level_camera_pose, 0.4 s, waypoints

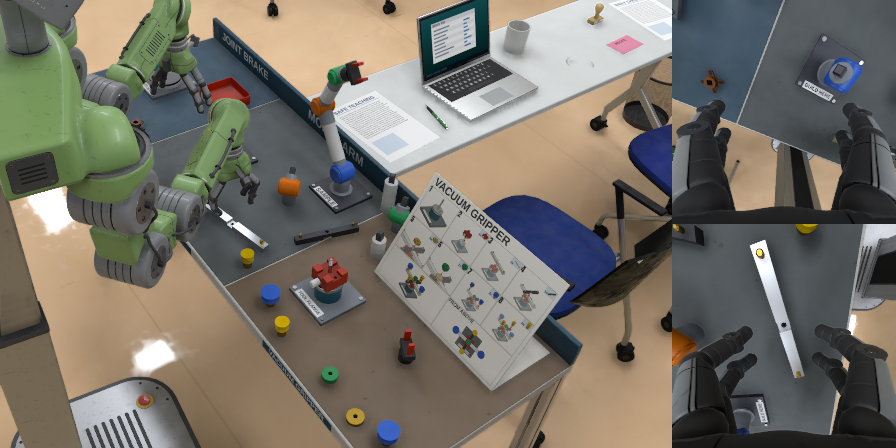R -158 1314 1416, 1 100 -1, -84 0 -54, 69, tips 18 -42 146, 18 42 146, -18 42 146, -18 -42 146. L -314 1215 1699, 2 100 1, 88 -1 -48, 126, tips 18 74 147, 18 -74 147, -18 -74 147, -18 74 147. Base. Camera 1400, 5 70 72, 100 -7 0
R460828604501600499416500446069t500500500i500500500m500500500r500500500 L422804675502600501588499452126t500500500i500500500m500500500r500500500 B500500500

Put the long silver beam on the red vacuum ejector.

R451837613501600499432500426069r500499500
